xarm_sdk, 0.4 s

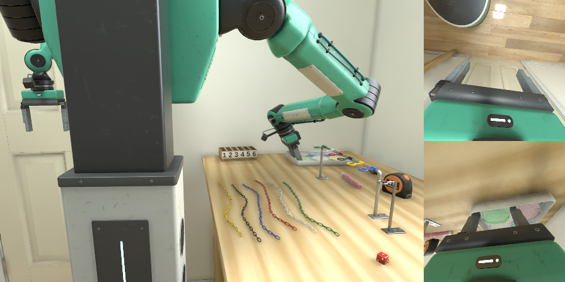R 542 -517 20, 0 -43 -90, 100 0 1, 69. L 315 388 202, 0 0 -100, 0 100 0, 110. Base. Camera -571 -141 333, 98 -1 -20, -1 -100 -1
right.set_servo_cartesian([541.6, -517.0, 20.5, 179.7, 25.2, 89.6])
right.set_gripper_position(533)
left.set_servo_cartesian([314.9, 387.8, 201.9, 179.9, -0.1, 180.0])
left.set_gripper_position(850)
base.move(0.0, 0.0, 0.0)

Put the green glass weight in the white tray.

right.set_servo_cartesian([541.8, -513.2, 60.2, 179.6, 25.2, 89.6])
right.set_gripper_position(695)
left.set_servo_cartesian([314.9, 387.8, 202.1, 179.9, -0.1, 180.0])
base.move(-0.1, -0.1, 0.0)
